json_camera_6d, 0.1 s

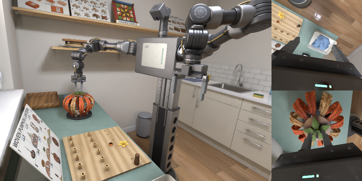R -488 -6 1323, -7 96 26, 86 -7 50, 34. L 205 13 621, -7 96 26, 70 23 -67, 110. Base. Camera 598, 7 -96 -25
{"right": {"position": [-0.488, -0.006, 1.323], "rotation": [-0.500, -0.258, 0.827, 0.863, -0.072, 0.499], "gripper": 0.034}, "left": {"position": [0.205, 0.013, 0.621], "rotation": [0.708, -0.132, 0.694, 0.703, 0.229, -0.674], "gripper": 0.110}, "base": [0.000, 0.000, 0.000]}

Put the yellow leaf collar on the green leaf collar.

{"right": {"position": [-0.482, -0.045, 1.310], "rotation": [-0.500, -0.259, 0.827, 0.863, -0.072, 0.499], "gripper": 0.034}, "left": {"position": [0.206, 0.013, 0.621], "rotation": [0.708, -0.131, 0.694, 0.703, 0.229, -0.674], "gripper": 0.110}, "base": [0.000, 0.000, 0.000]}
